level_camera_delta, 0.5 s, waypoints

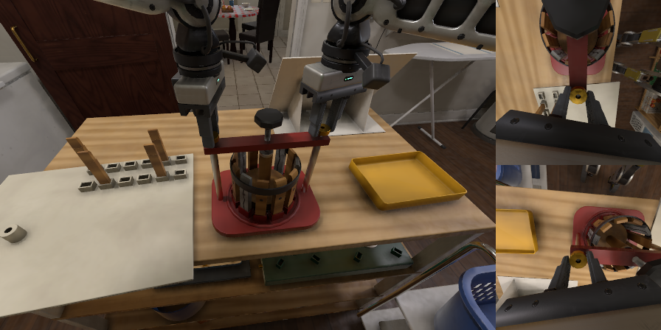R 150 238 355, 0 100 0, -91 0 -41, 31. L -71 238 328, 0 100 0, -13 0 -99, 29. Base. Head 5 44. Camera 462, 0 70 72, 100 0 0

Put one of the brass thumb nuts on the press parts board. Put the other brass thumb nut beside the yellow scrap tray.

R500500500500506500514 L498500500500506500516 E501500
